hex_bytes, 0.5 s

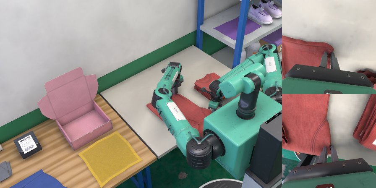R 320 1447 1321, -1 100 1, 51 0 86, 13. L 96 1449 1529, 0 100 0, 78 0 62, 12. Base. Camera 2243, -6 69 73, 100 9 0

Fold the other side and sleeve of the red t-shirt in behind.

80A7AF7F07FA8027FDEFC8067A8800805809800F11800800800
